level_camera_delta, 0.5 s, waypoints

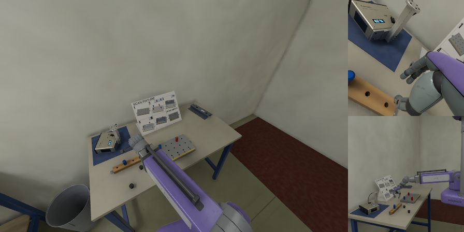R -263 727 526, 0 100 2, -46 -1 89, 33, tips 15 24 122, 24 72 123, 6 71 123, -8 32 78, -18 32 70. Base. Head -16 39. Camera 840, 0 63 77, 100 0 0

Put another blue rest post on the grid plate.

R462503481499434500501t500501500i500500500m500500500r500500500l500500500
